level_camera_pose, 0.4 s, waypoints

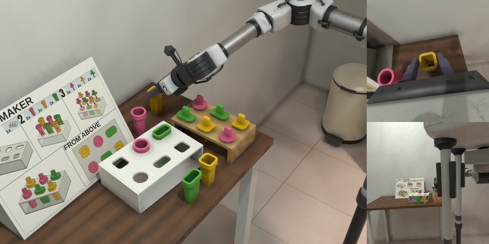R -93 907 1227, -61 67 42, 56 0 83, 48. Base. Camera 998, 0 65 76, 100 1 0
R477727557439567542556500583048 B500500500

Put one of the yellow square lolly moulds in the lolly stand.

R477726557439567542556500583028
